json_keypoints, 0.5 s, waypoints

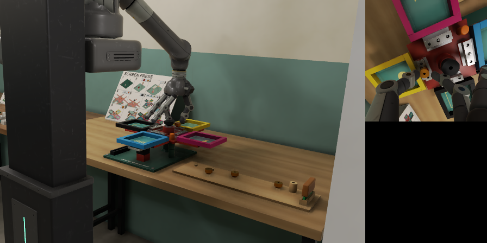R 595 114 935, 0 0 -100, -92 39 0, 26, tips 0 -27 176, 30 124 158, 0 22 178, -30 125 157. Base. Camera -595 -775 1267, 79 57 -22, 59 -80 5
{"arm": {"points": [595.5, 113.7, 1054.6, 616.5, 104.9, 934.6, 574.2, 122.6, 934.6], "thumb": [0.0, -27.1, 176.5], "index": [30.3, 123.9, 157.7], "middle": [0.0, 22.1, 178.0], "ring": [-30.3, 124.7, 156.8]}, "base": [0.0, 0.0, 0.000]}

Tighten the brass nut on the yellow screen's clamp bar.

{"arm": {"points": [596.7, 112.0, 1058.5, 618.3, 118.6, 938.5, 574.8, 106.5, 938.5], "thumb": [0.0, -25.5, 176.1], "index": [30.3, 125.2, 156.4], "middle": [0.0, 22.9, 178.1], "ring": [-30.3, 125.1, 157.2]}}
